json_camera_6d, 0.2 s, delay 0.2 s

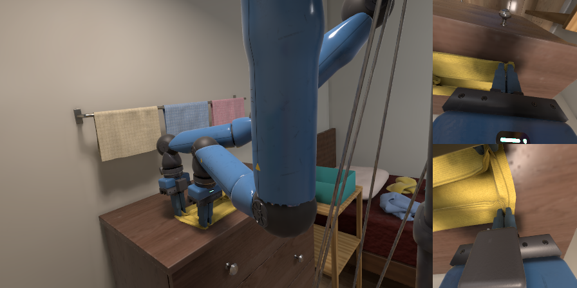R -121 224 809, 15 98 12, -70 19 -69, 6. L -34 230 727, -2 96 28, -70 19 -69, 7. Base. Camera 558, -10 -98 -18
{"right": {"position": [-0.121, 0.224, 0.809], "rotation": [0.696, -0.016, -0.718, -0.702, 0.192, -0.686], "gripper": 0.006}, "left": {"position": [-0.034, 0.230, 0.727], "rotation": [0.715, 0.213, -0.666, -0.699, 0.190, -0.689], "gripper": 0.007}, "base": [0.000, 0.000, 0.000]}

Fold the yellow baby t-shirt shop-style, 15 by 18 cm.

{"right": {"position": [-0.120, 0.225, 0.810], "rotation": [0.696, -0.019, -0.718, -0.702, 0.196, -0.685], "gripper": 0.001}, "left": {"position": [-0.034, 0.230, 0.728], "rotation": [0.714, 0.209, -0.668, -0.700, 0.191, -0.688], "gripper": 0.006}, "base": [0.000, 0.000, 0.000]}
